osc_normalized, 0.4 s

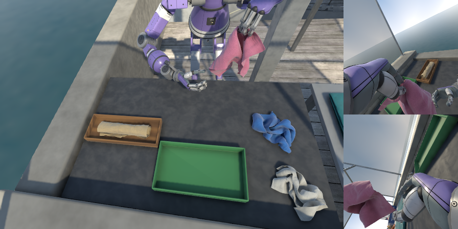R 496 -57 979, -3 94 35, 97 11 -20, 44, tips 15 17 125, 21 77 125, 4 76 125, -13 77 122. L 529 71 1247, 7 -30 -95, -72 65 -26, 0, tips 17 -42 123, 21 -56 126, 4 -56 125, -13 -50 121. Base. Camera 1119 -98 1647, -52 -13 -85, -7 99 -11

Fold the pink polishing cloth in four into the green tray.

[0.011, 0.058, -0.011, 0.116, 0.054, 0.002, 0.07, 0.000, 0.000, 0.000, 0.000, 0.000, 0.000, 0.000, 0.000, 0.000, 0.000, 0.000, 0.000, 0.000, -0.009, 0.024, 0.001, -0.001, -0.062, 1.00, 0.000, 0.000, 0.000, 0.000, 0.000, 0.000, 0.000, 0.000, 0.000, 0.000, 0.000, 0.000, 0.000, 0.000, 0.000]
